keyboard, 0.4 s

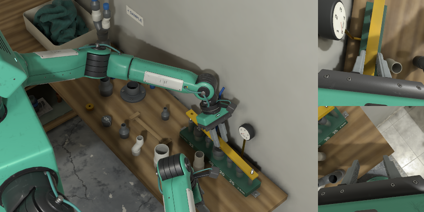R 114 1268 810, 42 90 9, 18 1 -98, 55. L 195 1321 1085, 28 89 -35, -79 0 -62, 25. Base. Camera 2190, -1 73 69, 100 1 0

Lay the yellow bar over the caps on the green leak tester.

L> d2 f1 s3 x25
